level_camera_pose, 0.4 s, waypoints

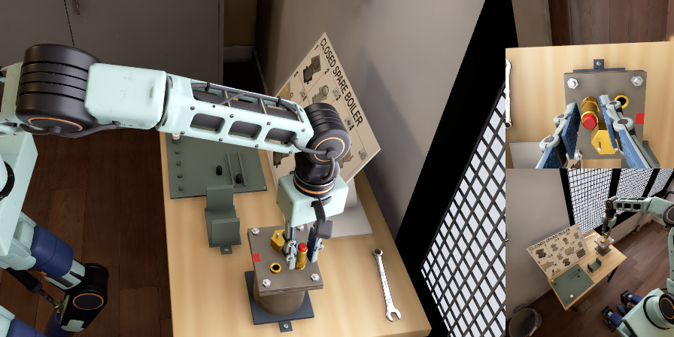R 124 783 582, 1 100 0, -93 0 -38, 30. Base. Camera 1735, 3 70 71, 100 -5 0
R531696395501600500407500462030 B500500500

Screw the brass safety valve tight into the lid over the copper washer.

R531696395500600500470500405030
